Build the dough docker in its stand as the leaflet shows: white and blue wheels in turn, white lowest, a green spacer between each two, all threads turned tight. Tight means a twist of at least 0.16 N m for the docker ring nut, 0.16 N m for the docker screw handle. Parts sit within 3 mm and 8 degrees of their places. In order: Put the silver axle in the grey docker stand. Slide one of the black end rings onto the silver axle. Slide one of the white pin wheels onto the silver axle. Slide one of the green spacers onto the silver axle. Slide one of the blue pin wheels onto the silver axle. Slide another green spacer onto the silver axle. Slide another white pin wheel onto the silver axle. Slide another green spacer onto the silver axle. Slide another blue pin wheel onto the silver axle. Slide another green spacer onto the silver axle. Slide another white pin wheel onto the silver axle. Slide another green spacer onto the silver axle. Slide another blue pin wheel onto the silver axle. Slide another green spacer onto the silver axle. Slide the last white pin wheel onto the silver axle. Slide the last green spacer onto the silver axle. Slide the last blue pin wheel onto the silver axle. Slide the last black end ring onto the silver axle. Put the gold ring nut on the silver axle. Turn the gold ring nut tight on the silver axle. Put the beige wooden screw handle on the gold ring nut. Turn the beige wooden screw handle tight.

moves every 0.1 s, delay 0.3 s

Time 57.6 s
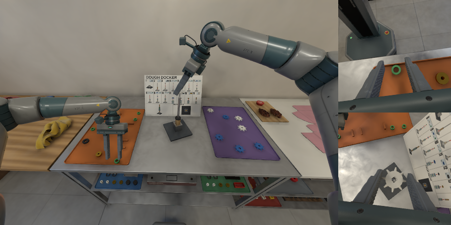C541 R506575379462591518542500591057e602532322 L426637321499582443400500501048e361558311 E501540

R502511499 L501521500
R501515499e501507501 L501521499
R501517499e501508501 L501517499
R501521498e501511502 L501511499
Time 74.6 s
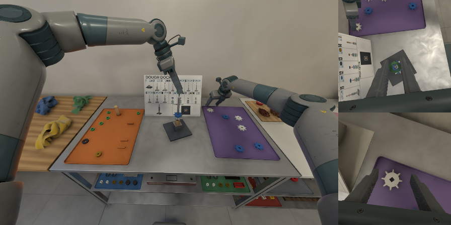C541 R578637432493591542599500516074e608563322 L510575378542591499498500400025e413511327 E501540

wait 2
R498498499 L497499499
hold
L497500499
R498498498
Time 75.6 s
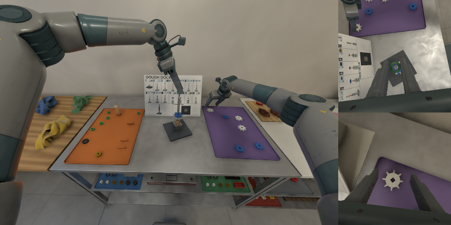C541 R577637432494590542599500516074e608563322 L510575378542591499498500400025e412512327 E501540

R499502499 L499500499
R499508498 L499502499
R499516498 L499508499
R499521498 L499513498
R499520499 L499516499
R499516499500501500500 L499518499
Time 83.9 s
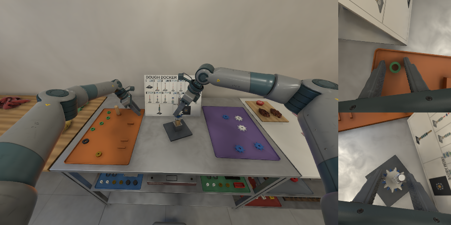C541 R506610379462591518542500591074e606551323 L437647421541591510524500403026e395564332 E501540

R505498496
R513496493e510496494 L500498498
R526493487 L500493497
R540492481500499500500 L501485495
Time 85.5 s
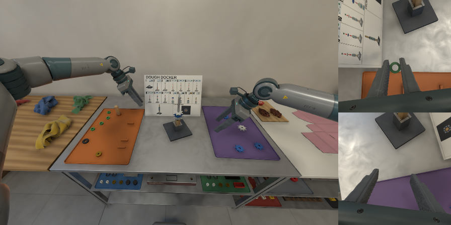C541 R564618355461591516537499593074e649557281 L454604395542591505510501401024e379531321 E501540

R552534478500498499500 L561454479500508500500e539473511
R542533481 L564458483500508500500e546475513
R529528486 L567463485500507499500e551480515
R518520491 L568469487500507499500e554485515
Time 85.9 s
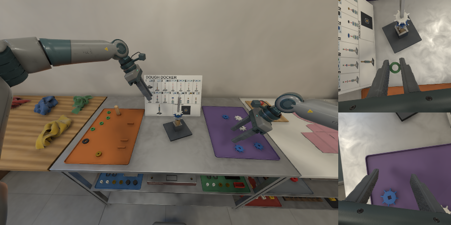C541 R585629346460590515534500594074e656561264 L473587386542591501501501400024e387521322 E501540

R508511496 L565479487500506499500e553490514
L558486488500505499500
L544493489
L529497491500502500500
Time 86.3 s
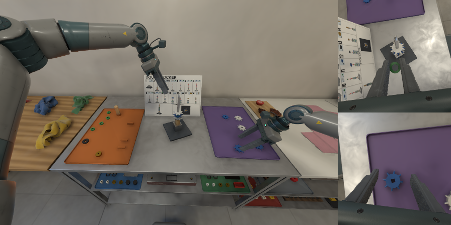C541 R593637343460591514534500594074e657562258 L497576381542591497493500400024e404514327 E501540

L515499494
hold
L501500498500500499500
R499499499
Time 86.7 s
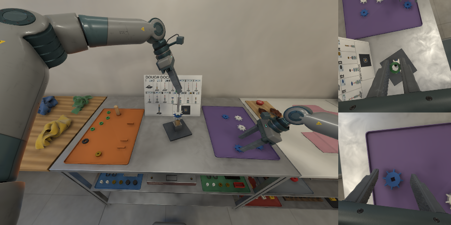C541 R593637343460591514534500594074e657562258 L509575378542591496490500401024e414513329 E501540

L499499499
hold
hold
hold
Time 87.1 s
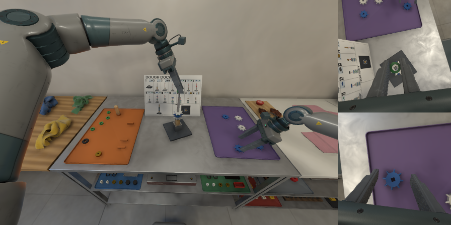C541 R593637343460591514534500594074e657562258 L510575378542591495490500401024e414513329 E501540

R498499499 L497500499
hold
R498498499500499500500
R498498499
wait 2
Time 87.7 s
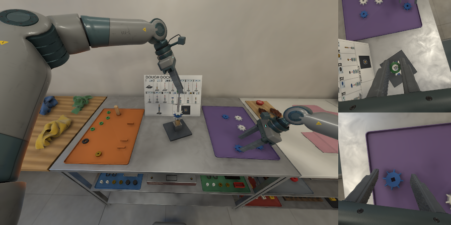C541 R593637343460591514534500594074e657562258 L510575378542591495490500401024e414513329 E501540

hold
R499504499 L499500498
R499509499 L499503498
R499516499e499502504 L499507498
R500520499e498503506 L499512498
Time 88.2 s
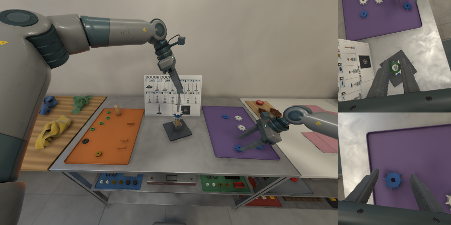C541 R592637343460591514533500594074e657562258 L510575378542591495490500401024e414513329 E501540

R500520499 L499515499
R499517499 L499518499
R499511499 L499522499
R499506499 L499528498
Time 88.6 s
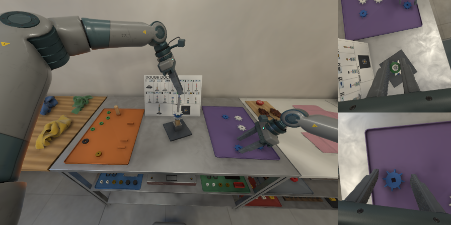C541 R593643343460591514533500594074e657564259 L510578378542591496490500401024e413515329 E501540

L499540499
L498550499e500523508
L498552499
L499548499
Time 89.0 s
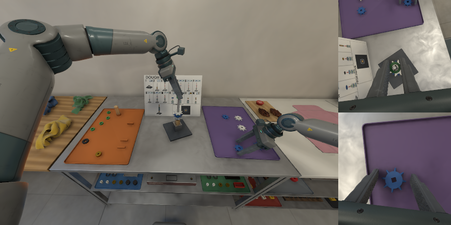C541 R593647343460591514533500594074e657564260 L510587378542591495490500401024e412520331 E501540

L500534498
L499520499
hold
hold
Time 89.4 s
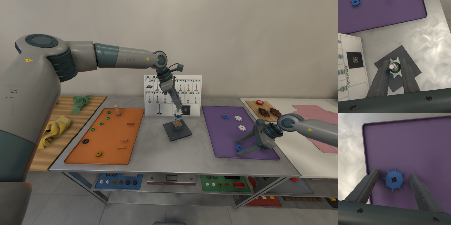C541 R593647343460591514533500594074e657564259 L510604378542591495490500401024e412527334 E501540

hold
R499500499500500500479 L499499499501500500518
hold
hold
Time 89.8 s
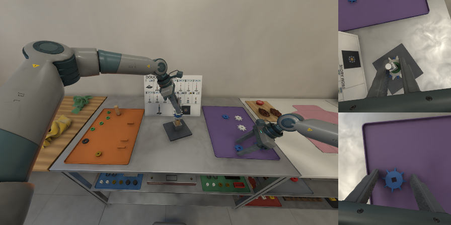C541 R593647343460591514533500594074e657564259 L510608378542591495490500401024e412528334 E501540

hold
L498499499
R499500499500500500495 L493497499
R499499499 L484496499
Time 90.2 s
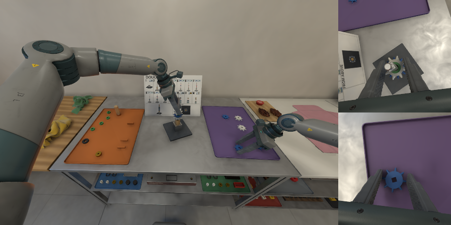C541 R593647343460591514533500594057e657564260 L510608378542591496490501401042e412528334 E501540

R498493499 L468493498500499500500
R496484500 L451493497500498500500
R491467503500499500500 L435494495500497500500e448497482
R483453505500498500500 L425497492500496500500e441499477
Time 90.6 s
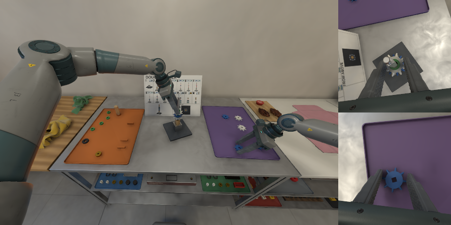C541 R592647343460591514533500594057e657564259 L505607378542591496490501401042e408528333 E501540

R473441509500496500500 L420501492499495500500e439503473
R465435513500495499500 L418507493499494500500e440509471
R457434516500494500500 L418511496499494500500e444510469
R451434519500493500500 L419513499500493500500
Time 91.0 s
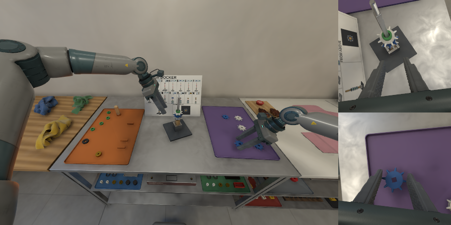C541 R588634345460590513531500595057e656562262 L482606377542591499495501400042e388527325 E501540

R447437520500493500500e476479552 L419514503500493500500
R445439521500493500500e471476555 L420515507500494501500
R443442521500493500500e466473556 L420517511499494501500
R442444522500493500500e462473555 L421519515499494501500
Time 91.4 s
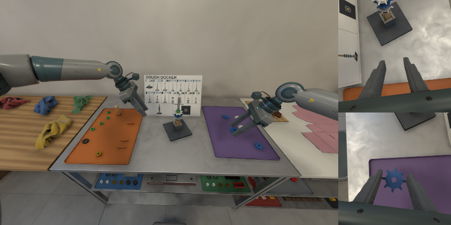C541 R573611351459591510524500597057e651555276 L454610376543590502503501400042e369531313 E501540

R440446523500493500500e458473554 L423520520500493500500
R438448523501493500500e453473553 L424521524500493500500
R436452524501493500500e448472551 L427521528500493500500
R434457525501493501500e443472549 L429523532500493501500
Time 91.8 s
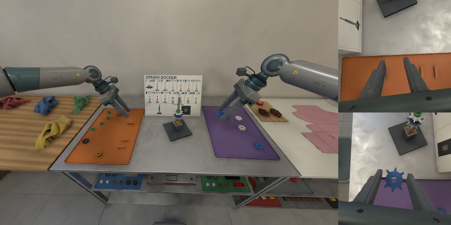C541 R553592359459591506515500599057e639546294 L427616382543590504510500401042e358538305 E501540

R432466527500494501500 L433525536500493501500
R431475528500495501500 L437528539501494501500
R434487526501496500500 L445530537501495501500
R441496523 L455530534501495501500
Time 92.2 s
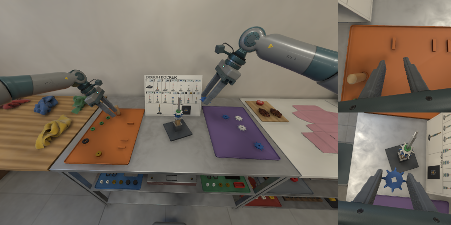C541 R531577368458591502507500600057e621536311 L402624393543590507518499402042e357545306 E501540

R456501517 L470524525
R471503511501500501500 L483517516
R487502505 L494509507
R495501501
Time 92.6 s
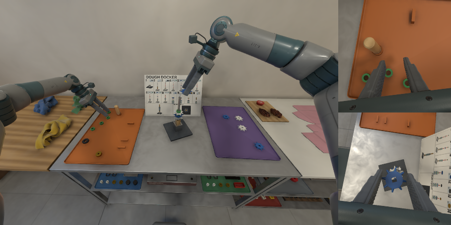C541 R510574376459591501503500600057e602533322 L385635404542590510524499403042e365556314 E501540

hold
hold
L501499499
hold
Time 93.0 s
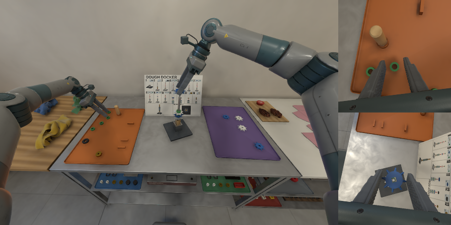C541 R506575378458591501503500600057e599533324 L383637406542590510524500403042e368558316 E501540

hold
hold
R503499498 L503497498
R504499498
L503498499
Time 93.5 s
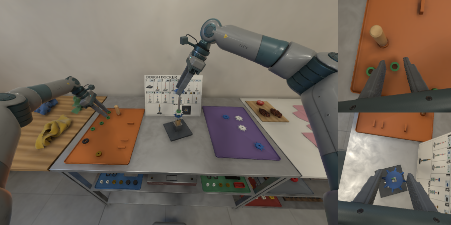C541 R506575378458591501503500600057e599533324 L383637407541590510524500403042e368558316 E501540

hold
hold
hold
hold
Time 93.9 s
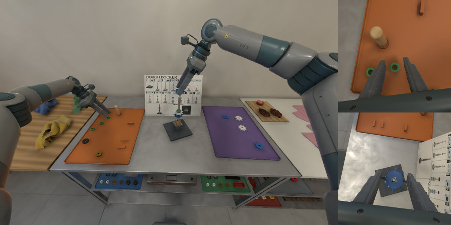C541 R506575378458591501503500600057e599533324 L383637407541590510524500403042e368558316 E501540

R501501499 L501502498
R501503499 L501508499
R501507499 L501515500
R501511499 L501520501
R501515498 L501520500
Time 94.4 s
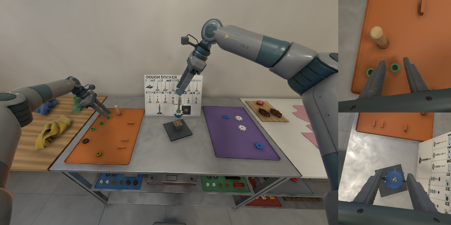C541 R506575378458591501503500600057e599534324 L383638407541590510524500403042e368559317 E501540

R501517498 L502517499
R502520498 L501511498
R501525499 L501505498
R501536499e503518502 L501501498
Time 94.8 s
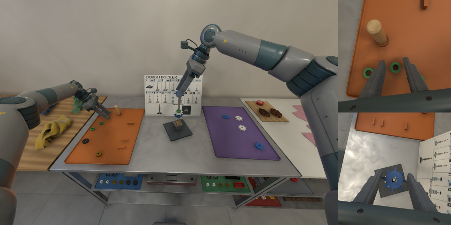C541 R506580378458591501503500600057e600536324 L383645407541590510524500403042e371564318 E501540

R501546499
R501549499
R501546499
R501532499
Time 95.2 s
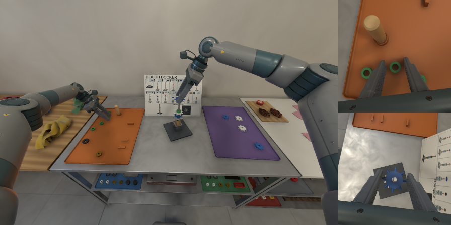C541 R506592378458591501503500600057e601542325 L383647408541590511524500403042e371565319 E501540

R501518498
R501507499
R501502499
hold
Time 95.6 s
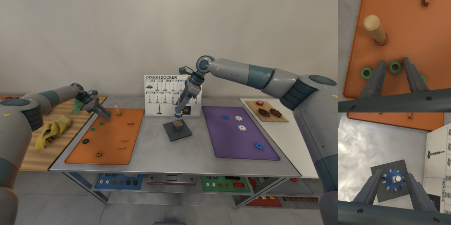C541 R506605378458591501503500600057e602549325 L383647407541590510524500403042e371565319 E501540

hold
hold
R501499499500500500517 L502499498500500500479
hold
hold
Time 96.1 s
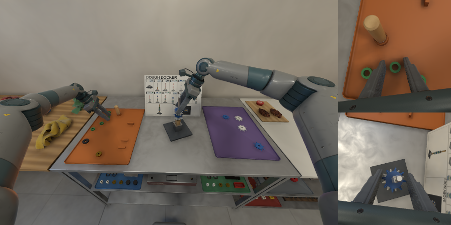C541 R506606378458591501503500600057e602550325 L383647407541590510524500403042e371565319 E501540

hold
R504498498 L501500498
R510496498
R523495498 L502496498
R538493499 L503490497
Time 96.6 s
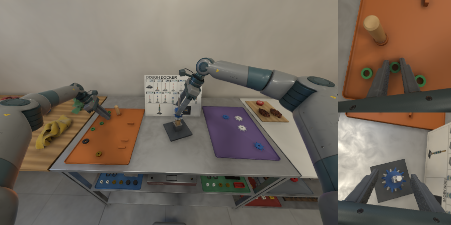C541 R506606378458591501503500600074e603550325 L383647407541590510524500403024e371565319 E501540

R553494499 L507479493
R566497499 L513465487500501500500
R573502499500499500500e539507474 L522454480500502500500e479464482
R576507500e537508473 L532448473500504500500
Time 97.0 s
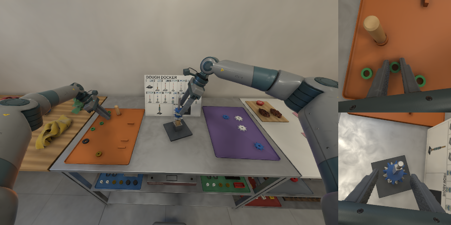C541 R515604378458591501503500600074e610550321 L384646407541590510524500403024e370563317 E501540

R576512501500498500500e534508473 L541447468500505500500
R575516501 L547450465500505500500
R575518501 L552452465499506500500
R574520501500499500500 L556455467499506499500
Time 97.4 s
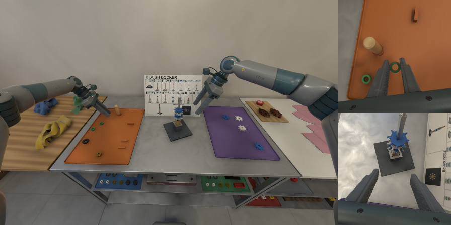C541 R539605379458591501502500600074e624552311 L391631401541591510522501402024e360549309 E501540

R574521502 L558456470499506499500
R574523502500498499500 L561458472499506499500e507474500
R573524502 L563459475500506500500e513473506
R572526502 L565460478500506500500e519473511
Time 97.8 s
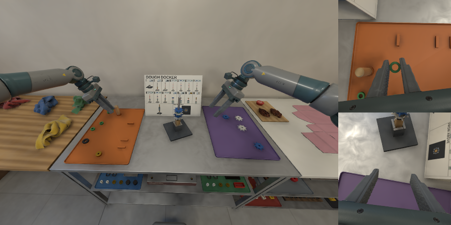C541 R565611379457590501501500600074e634556302 L409615390542591507516501401024e356539304 E501540

R571528502500499499500 L565462481499505500500e523475514
R569531502 L566463484499505499500e528476518
R563533502500499499500 L567465486499505499500e533476521
R555535501500499499500 L569465489500506499500
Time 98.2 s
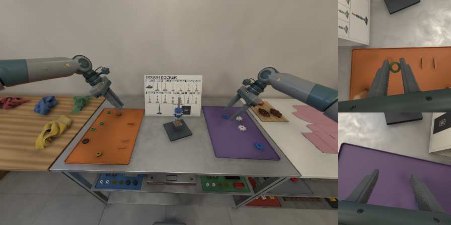C541 R590620381457590500499500600074e638560297 L430601382542591505509501400024e361529306 E501540

R542531501 L569467492500506499500
R527524500 L570468495500506500500
R514515500 L570470497500505499500e551481526
L571472499500505499500e555482525
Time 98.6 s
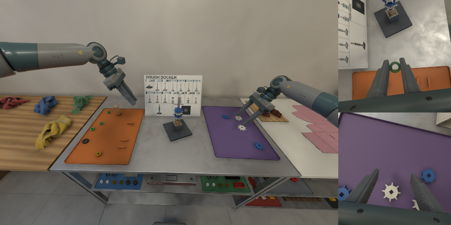C541 R611632381457590499498500600074e638565297 L454590378542591501503500400024e372521312 E501540

L572475501501505499500
L573479502501505500500
R499499499 L570484502501505500500
L564490501
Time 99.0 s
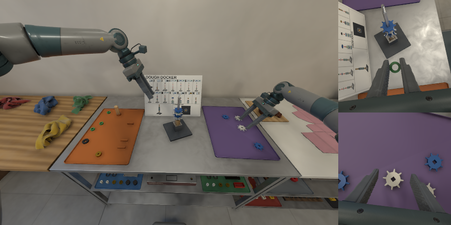C541 R616637382457590499497500600074e637567297 L478580377542591498496499400024e390514320 E501540

L552495500500502499500e548500514
L537499499
L521500498501501499500
L509500498
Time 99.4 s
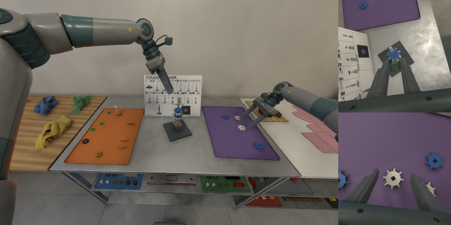C541 R616638382458591499498500600074e636567297 L502575378541591496491500400024e409512327 E501540

hold
L500499499
hold
hold
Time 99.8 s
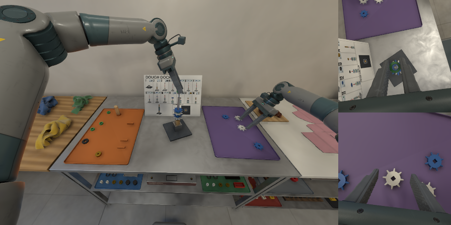C541 R616637382458591499498500600074e637567297 L510575378542591496490500401024e414512328 E501540

hold
hold
R497498498 L497499498
R496498499 L496499499
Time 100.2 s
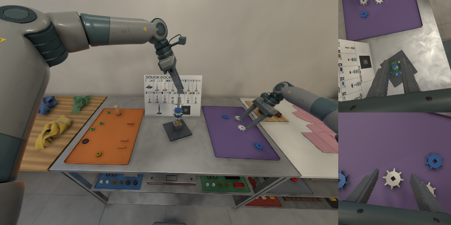C541 R616637382458591499498500600074e637567297 L510575378542591496490500401024e414512328 E501540

L496500499
hold
hold
hold
R499503498 L499500498
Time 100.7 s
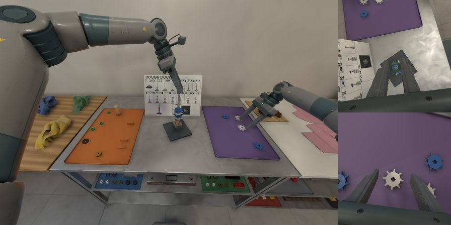C541 R616637382458591499498500600074e637567297 L509575378542591496490500401024e414512328 E501540

R499508498 L499502498
R498516498 L499507499
R498520498 L499511499
R499520498 L499514499
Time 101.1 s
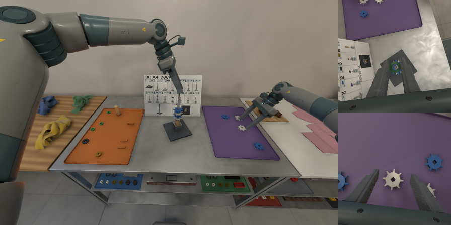C541 R616639382458591499498500600074e637568297 L509575378542591496490500401024e414512328 E501540

R499516499 L498515499
R499511499 L498518499
L499522499
R499502499 L499532498
